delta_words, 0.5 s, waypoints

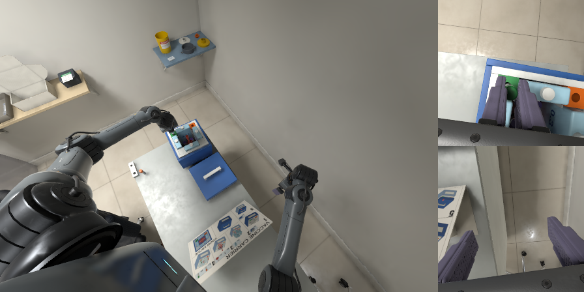R 315 781 153, -1 100 3, 78 -1 63, 94. L -299 821 508, -20 91 37, 87 -1 49, 17. Base. Camera 1071, 0 91 42, 100 0 0

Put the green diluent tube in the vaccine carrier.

R right 0 L left 1 down 7 away 1 tipaway 0 close 6 B500500500
